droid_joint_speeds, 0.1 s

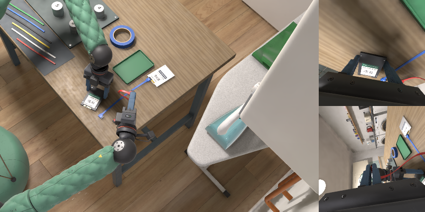R joints 75 -20 -63 61 -43 57 -158, 612 591 225, -60 80 -1, 1 0 -100, 5. L joints 28 124 -48 131 119 -52 116, 417 580 14, 9 -25 -97, 94 33 0, 69. Torso joints 477. Camera 1053 127 1438, -26 37 -89, 72 69 8

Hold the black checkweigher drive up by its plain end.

[0.00, 0.00, 0.00, 0.00, 0.00, 0.00, 0.00, 1.00, 0.00, 0.00, 0.00, 0.00, 0.00, 0.00, 0.00, 0.46, 0.000]
